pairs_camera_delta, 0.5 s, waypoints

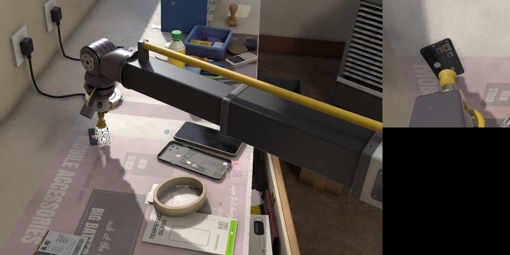R -220 -6 1196, -9 78 62, 99 2 11, 40. Camera 733, 3 -81 -58

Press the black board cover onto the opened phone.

position x=-7 y=+3 z=+1 rotation rx=-2.4 ry=+1.2 rz=-2.7
